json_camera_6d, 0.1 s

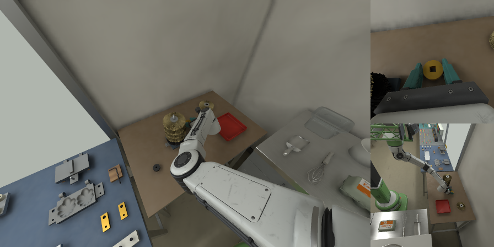R 21 -11 831, -53 -11 84, 76 -49 42, 49. Base. Head -31 50. Camera 650, 0 -64 -77
{"arm": {"position": [0.021, -0.011, 0.831], "rotation": [-0.367, -0.862, -0.349, 0.763, -0.493, 0.417], "gripper": 0.049}, "base": [0.000, 0.000, 0.000], "head": [-0.541, 0.872]}

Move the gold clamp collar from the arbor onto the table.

{"arm": {"position": [0.020, -0.010, 0.831], "rotation": [-0.371, -0.860, -0.351, 0.757, -0.498, 0.422], "gripper": 0.066}, "base": [0.000, 0.000, 0.000], "head": [-0.542, 0.872]}
